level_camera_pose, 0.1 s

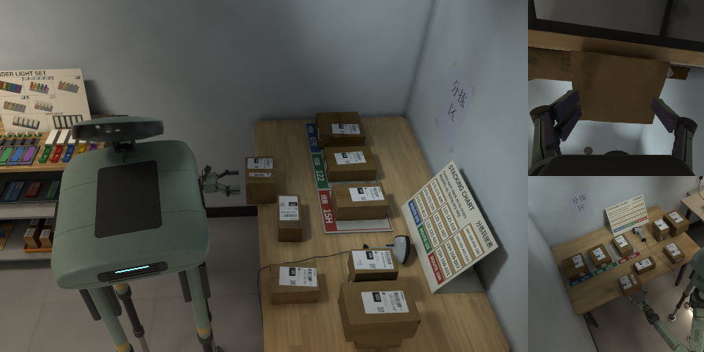R -120 1369 1411, 100 2 9, -9 10 99, 109. Base. Camera 1438, 0 69 73, 100 1 0
R470842603600502509491510599109 B500500500

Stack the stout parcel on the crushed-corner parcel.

R470856603600499507493498600109
